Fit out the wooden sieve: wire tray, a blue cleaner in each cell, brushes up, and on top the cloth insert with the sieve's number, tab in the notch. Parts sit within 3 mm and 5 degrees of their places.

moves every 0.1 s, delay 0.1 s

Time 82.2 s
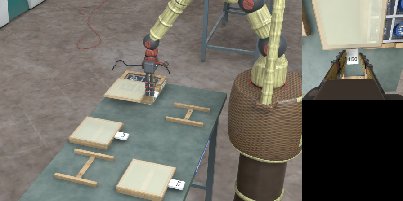C531 R496815807500600499534501594043e555663778

R519498556
R518499555
R518501553
R516503547
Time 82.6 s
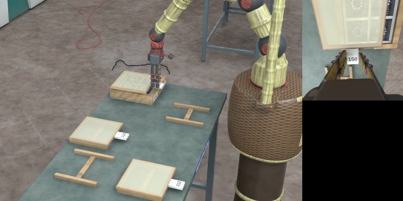C531 R503815830500600499534501594043e560665790

R513507537
R509509525
R506509513
R503507505
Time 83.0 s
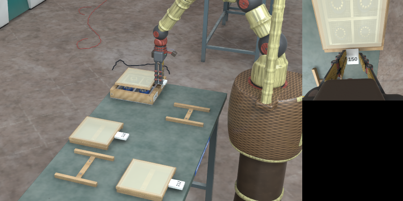C531 R509819845500600500534500594043e562670800

R501505501
R500502500
hold
hold
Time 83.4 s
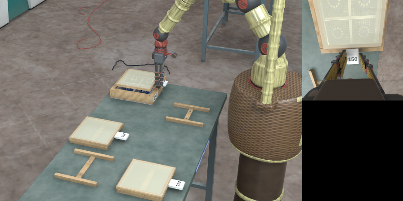C531 R509821845500600500534500594043e562672801

R501498499
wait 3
R501499499500500500500
R501502498
R500505498499500500500
R500507498
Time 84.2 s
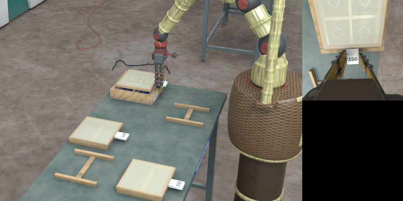C531 R509822845501600500534500594043e561673801

R501507499500500500500
R501505499
R501503500
R501502500
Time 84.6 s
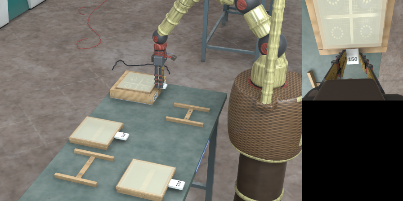C531 R508826845501600499534500594043e560675802

R502501500
hold
hold
R501499499500500500511
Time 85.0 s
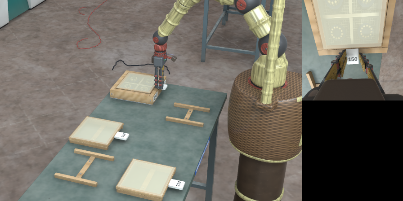C531 R508827845501600499534500594043e560676802

hold
hold
hold
hold
hold
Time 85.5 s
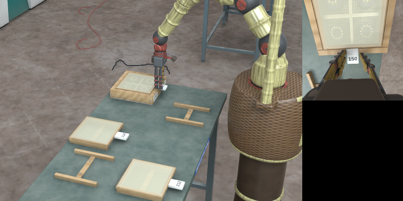C531 R508827845501600499534500594054e560676802

R501498500
R501494500
R501489500
R501481500
